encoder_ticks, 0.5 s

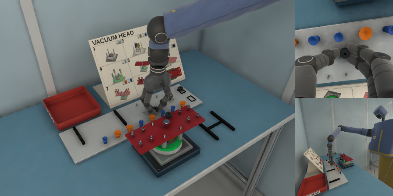R joints 107 26 -126 92 -61 15 70, 833 -154 33, 0 1 -100, 8 100 1, 16, tips 0 -20 177, 15 18 179, -15 18 178. Torso joints 661. Base. Camera 101 261 755, 70 -35 -63, -45 -89 0
3269,2340,618,3100,1356,2214,2847,16,0,-20,177,15,18,179,-15,18,178,661,0,0,2048

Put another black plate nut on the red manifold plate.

3267,2340,618,3099,1358,2213,2846,0,0,-10,173,15,10,176,-15,11,176,661,0,0,2048
